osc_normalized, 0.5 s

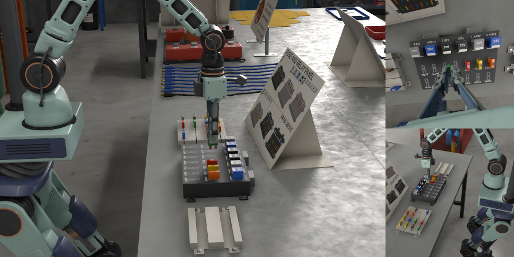R 487 3 916, -1 0 -100, 14 -99 0, 8. Base. Camera 387 -1618 1558, 2 93 -36, 100 -4 -3

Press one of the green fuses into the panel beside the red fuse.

[-0.020, -0.089, -0.105, -0.002, -0.002, -0.209, 1.00, 0.000, 0.000, 0.000]
